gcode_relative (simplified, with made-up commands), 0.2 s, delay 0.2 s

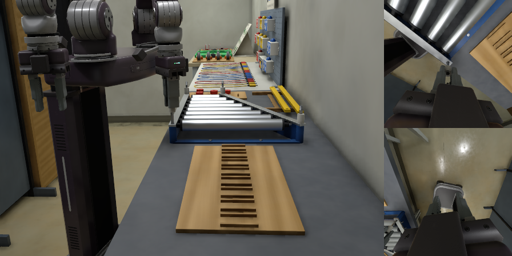R 102 -445 147, 0 0 -100, -92 -40 0, 40. L 304 -220 112, 0 -1 -100, 69 -72 1, 16. Base. Camera 674 -1123 325, -32 91 -28, 95 32 -3

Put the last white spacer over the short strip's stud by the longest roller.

T2 G91 G1 X0.8 Y-0.8 Z-0.6 A0.0 B0.0 C0.0 S0.5
